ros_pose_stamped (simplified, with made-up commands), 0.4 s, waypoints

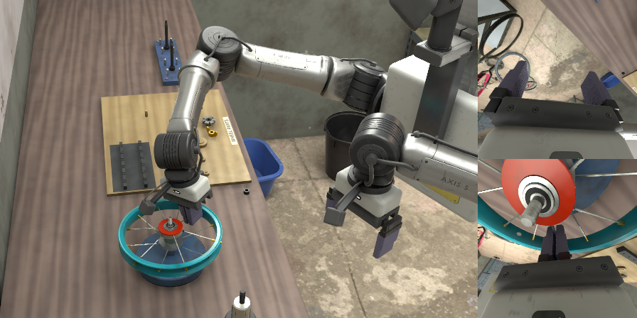R 561 -241 935, -14 12 -98, 26 -95 -16, 2. L 500 135 1140, 0 0 -100, 0 -100 0, 94. Base. Camera 1156 561 1830, -54 -60 -60, -77 64 5
right_pose: {position: {x: 0.5610, y: -0.2410, z: 0.9351}, orientation: {x: -0.986, y: -0.136, z: 0.063, w: 0.072}}
right_gripper: {position: 0.0022}
left_pose: {position: {x: 0.5000, y: 0.1355, z: 1.1395}, orientation: {x: 1.000, y: 0.000, z: 0.000, w: 0.001}}
left_gripper: {position: 0.0940}
base: {forward: 0.0000, left: 0.0000, turn_left: 0.000}

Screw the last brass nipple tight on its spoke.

right_pose: {position: {x: 0.5613, y: -0.2424, z: 0.9349}, orientation: {x: -0.926, y: -0.198, z: 0.080, w: 0.312}}
right_gripper: {position: 0.0075}
left_pose: {position: {x: 0.4997, y: 0.1358, z: 1.1398}, orientation: {x: 1.000, y: 0.000, z: 0.000, w: 0.000}}
base: {forward: -0.0001, left: 0.0000, turn_left: 0.000}
